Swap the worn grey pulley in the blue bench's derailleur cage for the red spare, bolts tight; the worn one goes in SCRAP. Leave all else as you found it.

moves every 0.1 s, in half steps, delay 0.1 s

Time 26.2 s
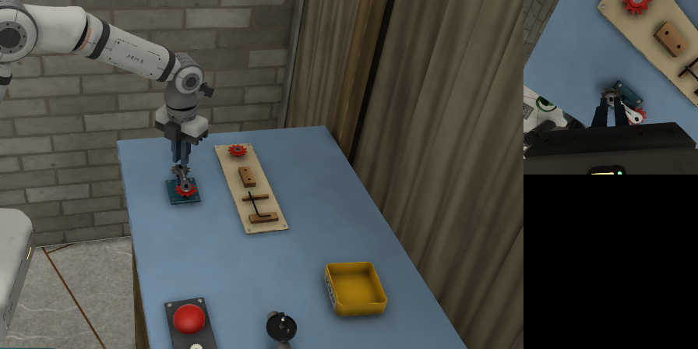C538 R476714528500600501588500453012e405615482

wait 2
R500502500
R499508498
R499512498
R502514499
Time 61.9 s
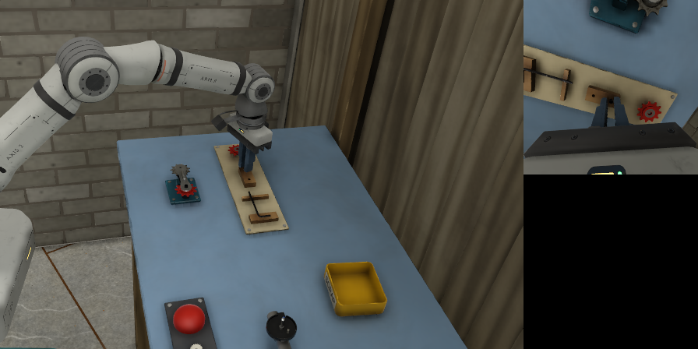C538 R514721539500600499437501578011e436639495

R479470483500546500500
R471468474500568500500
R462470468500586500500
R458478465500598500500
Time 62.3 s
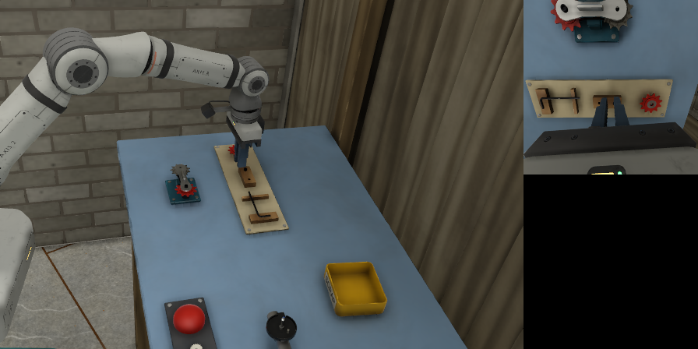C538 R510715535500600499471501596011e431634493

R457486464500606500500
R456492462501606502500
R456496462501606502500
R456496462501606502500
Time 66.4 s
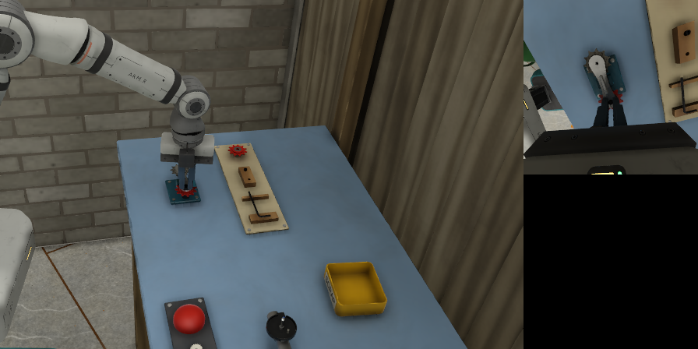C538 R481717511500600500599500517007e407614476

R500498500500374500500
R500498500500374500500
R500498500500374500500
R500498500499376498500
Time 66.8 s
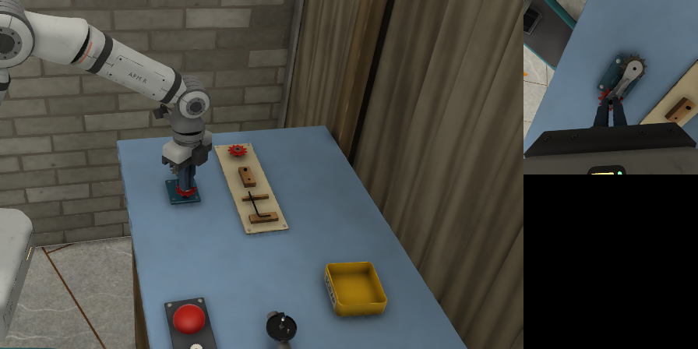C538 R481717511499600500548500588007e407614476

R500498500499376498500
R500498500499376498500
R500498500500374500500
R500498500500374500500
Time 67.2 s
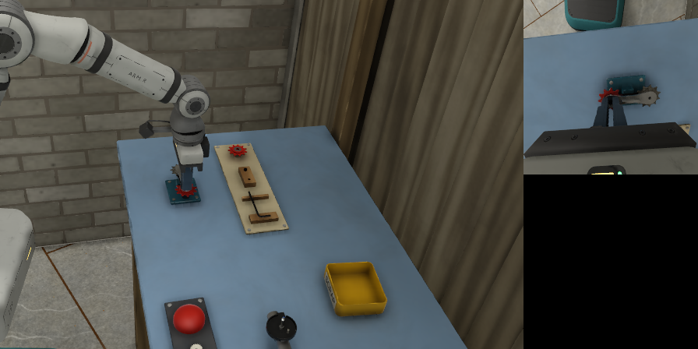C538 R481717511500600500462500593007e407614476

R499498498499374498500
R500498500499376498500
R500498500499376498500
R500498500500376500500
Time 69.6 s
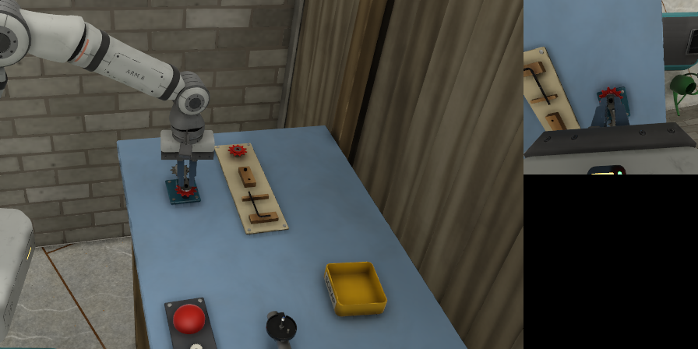C538 R481715511500600500400500496012e406613475

R500500500501616502500
R500498500501614502500
R500500500501614502500
R500500500500614500500
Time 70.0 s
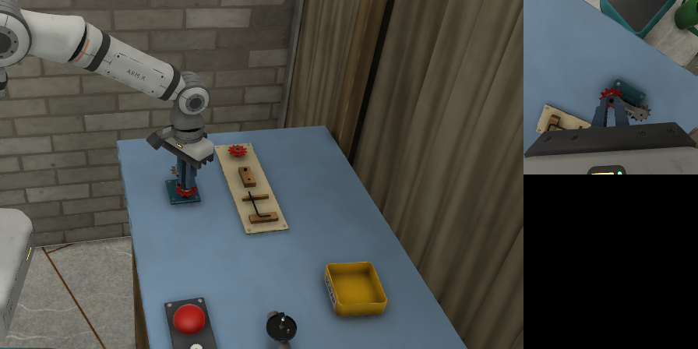C538 R481715510500600500429500570012e406613476

R500500500500616500500
R500500500501616502500
R499500498501616502500
R499498498501614502500
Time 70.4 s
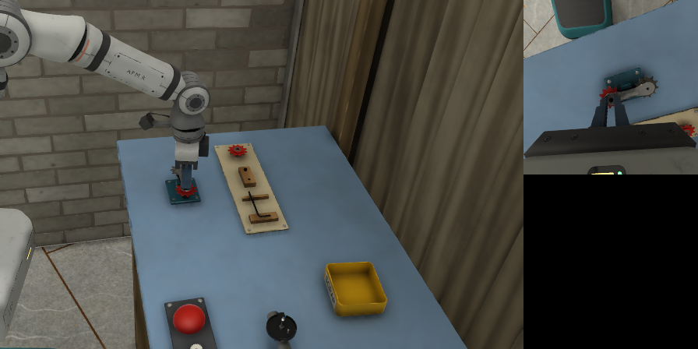C538 R481715510500600500504500600012e406613476

R500498500500614500500
R500500500500614500500
R500500500501616502500
R498500501501616502500
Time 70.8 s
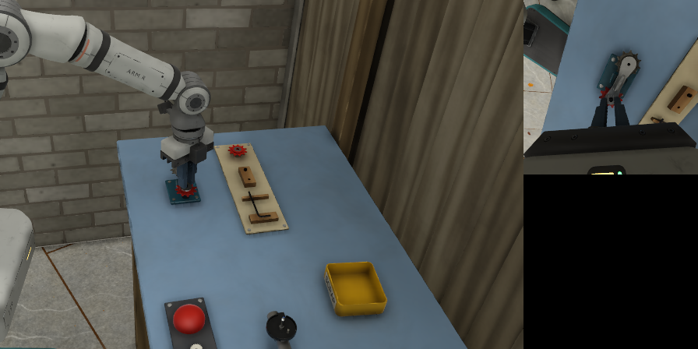C538 R481715510500600500576500565012e406613476

R500500500500616500500
R500502500500614500500
R500502500500610500500
R498506501500588500500
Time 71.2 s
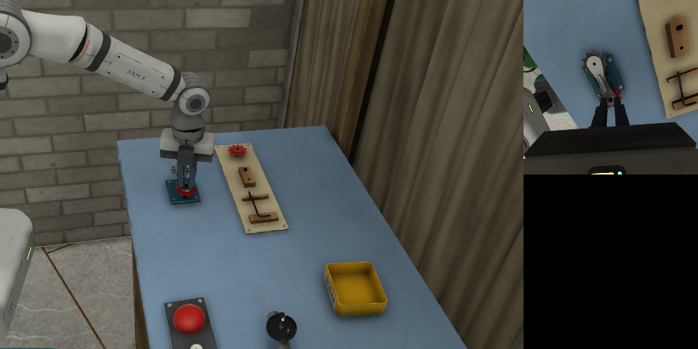C538 R481715510500600500599500489012e406613476

R499508503500562500500
R501508502500532500500
R500504500500512500488
R500502500
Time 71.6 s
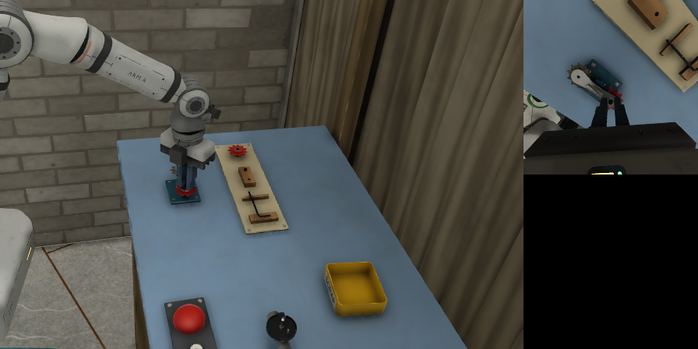C538 R481716511500600500588500452012e407614476

hold
R500500500
hold
hold
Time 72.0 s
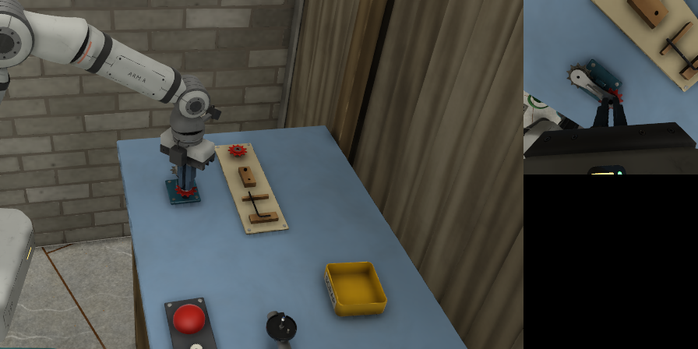C538 R481717511500600500588500452007e407614476

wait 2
R500500500500450500500
R500500500500400500500
R500500500500378500500
R500500500500376500500
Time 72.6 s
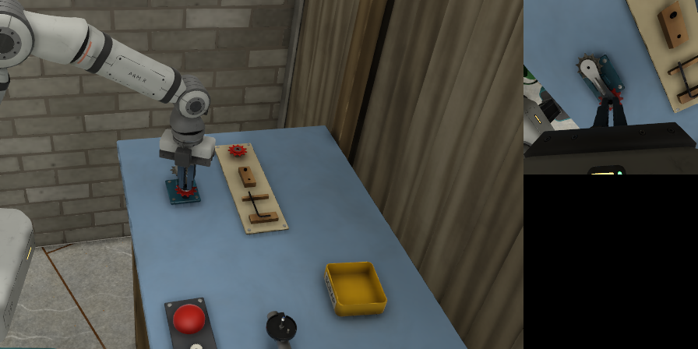C538 R481717511500600500600500495007e407614476

R500500500500374500500
R500500500500374500500
R500500500499376498500
R500500500499376498500
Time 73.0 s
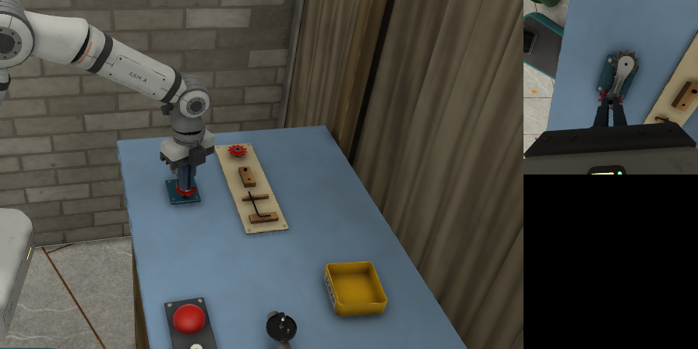C538 R481717511499600500566501575007e407614476

R500500500500376500500
R500500500500374500500
R500500500500374500500
R500500500499374498500
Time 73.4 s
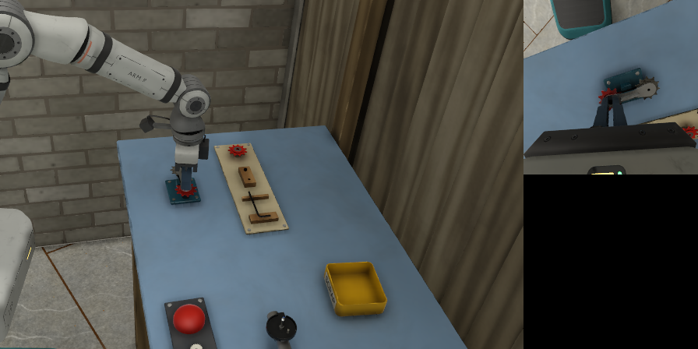C538 R481717511500600500483500599007e407614476

R500500500499376498500
R500500500499376498500
R500500500500376500500
R500500500500374500500
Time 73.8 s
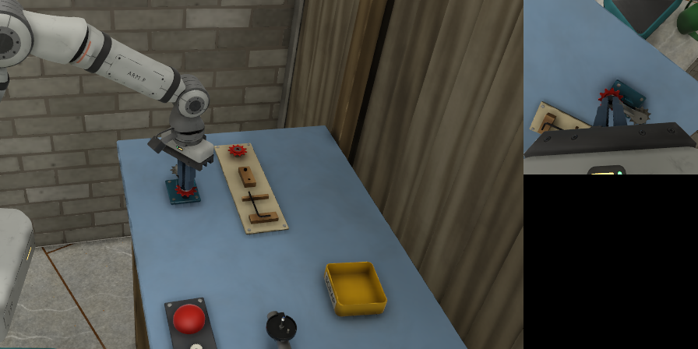C538 R481716511500600500413500549007e406614476

R500500500499374498500
R500500500499376498500
R500500500499376498500
R500500500500374500500
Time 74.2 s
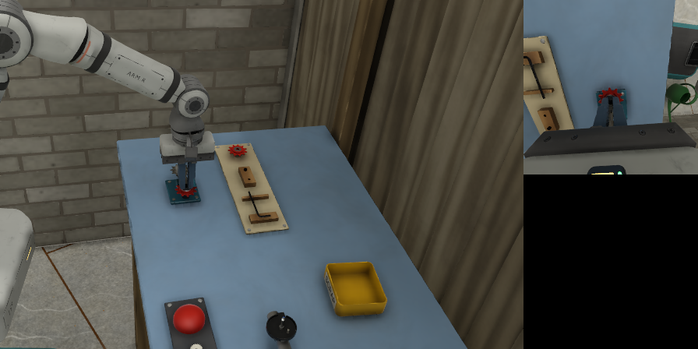C538 R481716511500600500407500462007e406614476

R500500500500374500500
R500500500499376498500
R500500500499376498500
R500500500500382500510
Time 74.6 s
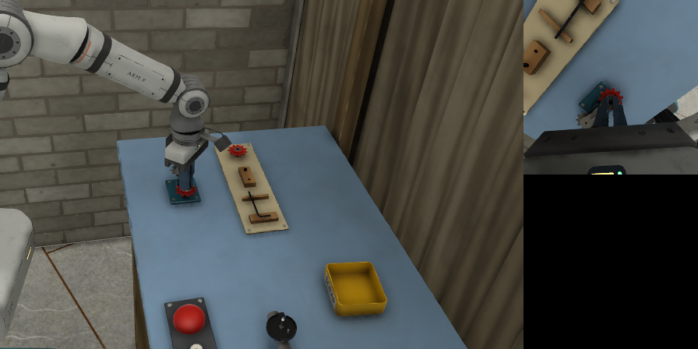C538 R481716511500600500472500404007e406614476

R500496500500424500504
R500492500502474499500
R501490497502522499500
R501492497500556500500
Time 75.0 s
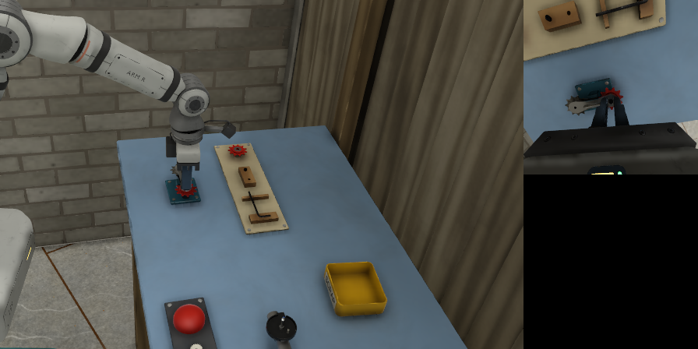C538 R481715511500600501514501401011e406614476

R502494499500586500500
R500498500501604502500
R500500500501614502500
R500500500501616502500
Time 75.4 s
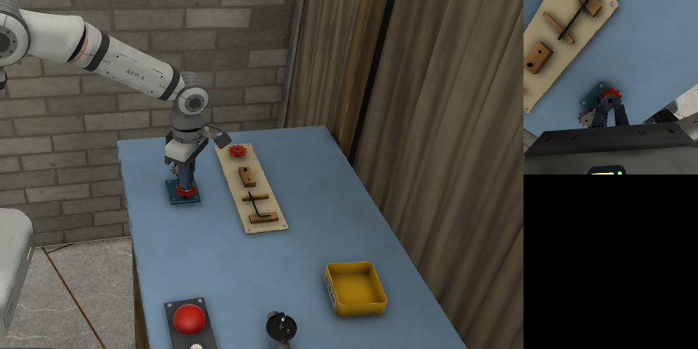C538 R481715510500600501452501412011e406613475

R500500500500614500500
R499500498500614500500
R500500500499616503500
R500500500501616502500
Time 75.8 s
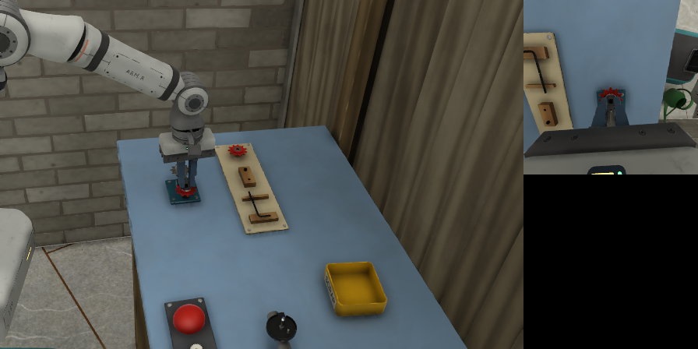C538 R481715510501600500403501475011e406613475

R500500500500614500500
R497498499500614500500
R498498501501616502500
R500500500501616502500
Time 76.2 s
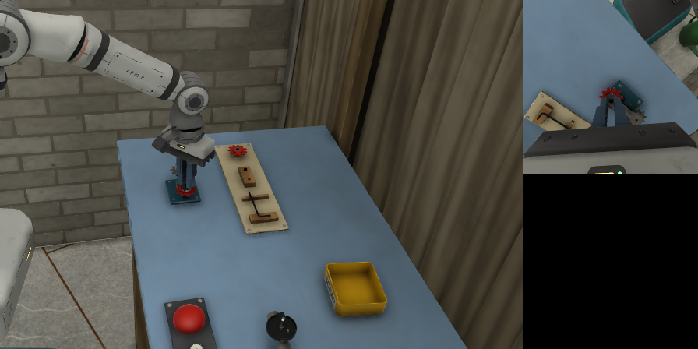C538 R481715510501600500416501554011e406613476

R500500500501614502500
R500500500500614500500
R500500500500616500500
R500500500501616502500
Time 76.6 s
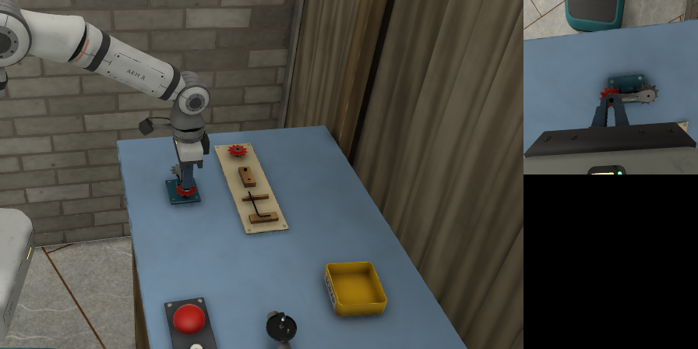C538 R481715510500600499483501599011e406613476

R500500500501614502500
R500500500501614502500
R500500500500616500500
R499500498500616500500
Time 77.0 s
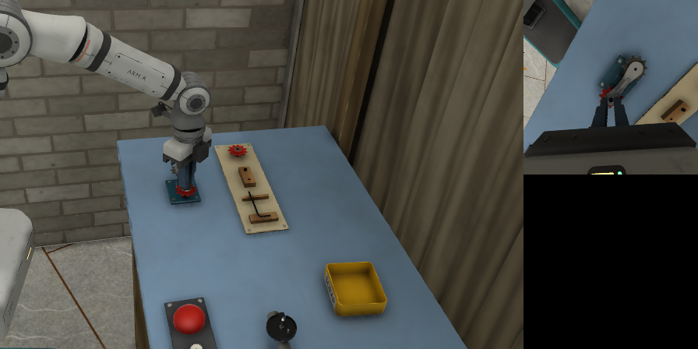C538 R481715511499600500561500579011e406614476

R499498498500614500500
R500498500501614502500
R501500502501616502500
R498504501500612500500
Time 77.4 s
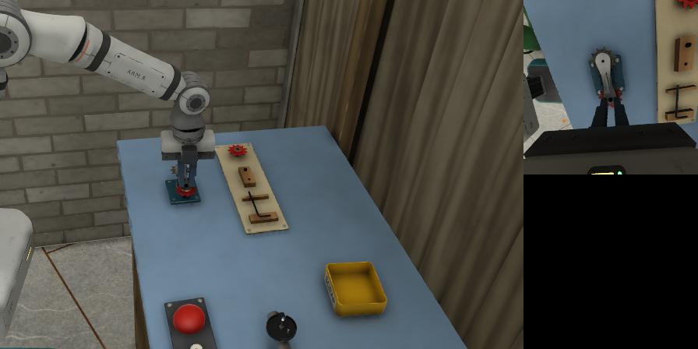C538 R481715510499600500600501509011e406613476

R498506501500588500500
R498506501500562500500
R501506502500532500500
R500506500500512500489
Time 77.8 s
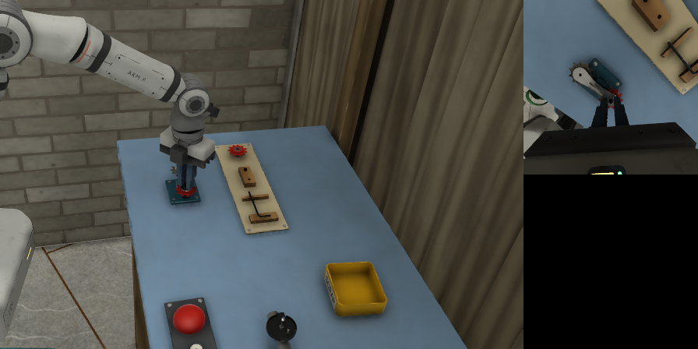C538 R481716511500600500588500453011e406614476

hold
hold
hold
hold
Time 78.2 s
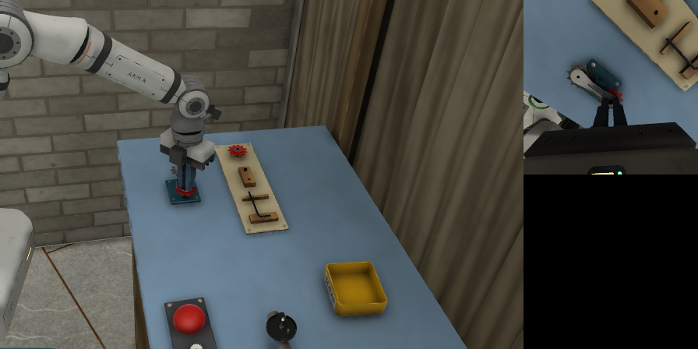C538 R481717511500600500587501452007e407614476

hold
R500500500500450500500
R500500500499400498500
R500500500499376498500
R500500500500376500500
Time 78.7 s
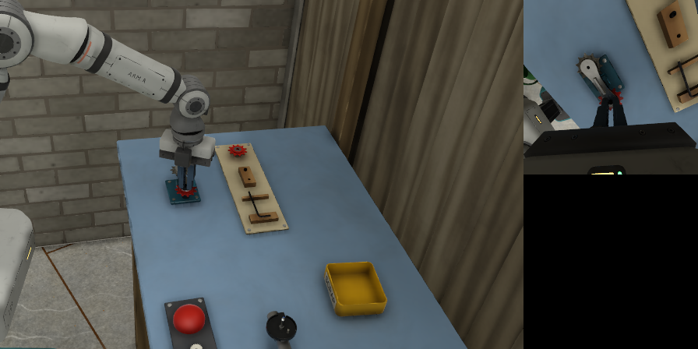C538 R481716511500600500600500495007e407614476

R500500500500376500500
R500498500500374500500
R498500501500374500500
R498500501500374500500
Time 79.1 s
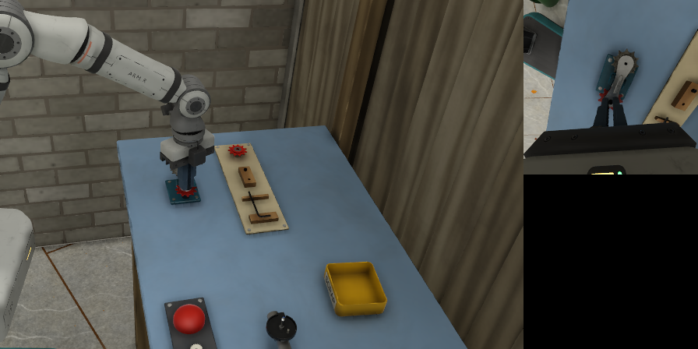C538 R481716511500600500566500575007e407614476

R498500501499376498500
R500500500499376498500
R499500498500376500500
R499500498500374500500
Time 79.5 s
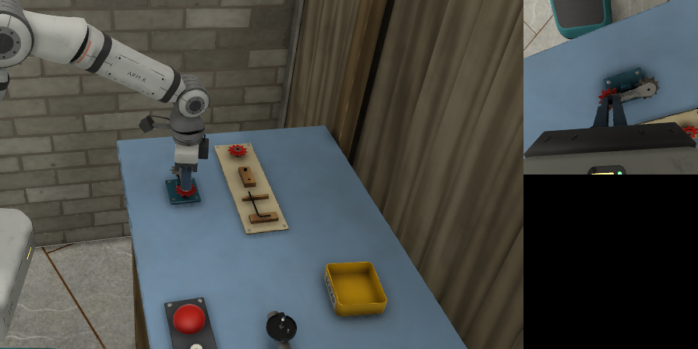C538 R481716511500600500483500599007e407614476

R499500498499374498500
R499500498499374498500
R499498498497376499500
R499498498497376499500
